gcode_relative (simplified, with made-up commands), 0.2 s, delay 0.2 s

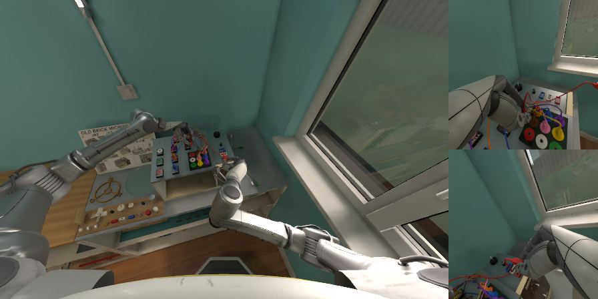R 527 -10 1115, 75 43 -50, 50 -87 0, 0, tips 17 39 134, 17 63 135, 7 48 68, -11 47 60. L 650 171 1101, -22 -42 -88, -86 50 -2, 0, tips 17 -41 133, 18 -62 135, 7 -48 68, -11 -47 60. Base. Head 0 49. Camera 134 1 1636, 66 0 -75, 0 -100 0

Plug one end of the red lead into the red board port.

T1 G91 G1 X0.0 Y0.0 Z0.0 A0.0 B0.0 C0.0 S0.0
T2 G91 G1 X-2.1 Y1.4 Z-19.9 A0.0 B-0.6 C0.0 S0.0
